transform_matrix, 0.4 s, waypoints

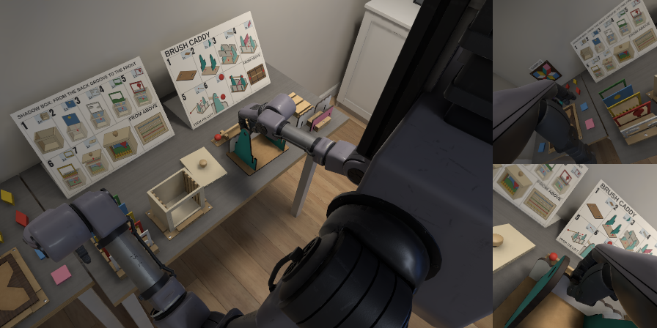R 562 -323 900, 8 -1 -100, 99 -15 8, 0, tips 14 38 124, 21 52 126, 5 53 125, -12 43 56, -28 40 51. L 540 330 1090, 0 0 -100, -100 0 0, 96, tips 15 12 123, 26 -105 124, 5 -106 125, -16 -106 122, -40 -102 103. Base. Camera 55 385 1828, 35 -50 -79, -78 -63 5
right matrix: 0.148 0.985 0.084 0.562 0.989 -0.147 -0.014 -0.323 -0.002 0.085 -0.996 0.900; gripper: 0.000; thumb: 0.014 0.038 0.124; index: 0.021 0.052 0.126; middle: 0.005 0.053 0.125; ring: -0.012 0.043 0.056; little: -0.028 0.040 0.051
left matrix: -0.002 -1.000 -0.002 0.540 -1.000 0.002 -0.003 0.330 0.003 0.002 -1.000 1.090; gripper: 0.096; thumb: 0.015 0.012 0.123; index: 0.026 -0.105 0.124; middle: 0.005 -0.106 0.125; ring: -0.016 -0.106 0.122; little: -0.040 -0.102 0.103
base: 0.000 0.000 0.000

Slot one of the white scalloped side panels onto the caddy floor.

right matrix: 0.148 0.985 0.084 0.562 0.989 -0.148 -0.015 -0.323 -0.003 0.086 -0.996 0.883; thumb: 0.018 0.066 0.110; index: 0.020 0.036 0.119; middle: 0.005 0.039 0.118; ring: -0.012 0.043 0.055; little: -0.027 0.040 0.051
